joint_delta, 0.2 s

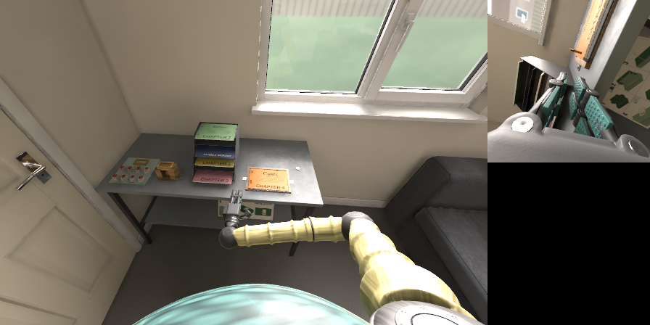R joints 44 34 90 108 139 -96 10, 716 -97 38, 95 -30 -6, -6 -1 -100, 16. Torso joints 694. Base. Head -11 43. Camera 132 -16 808, 72 -14 -68, -19 -98 0

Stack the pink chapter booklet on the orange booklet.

R503454503471503497497500 B500500500
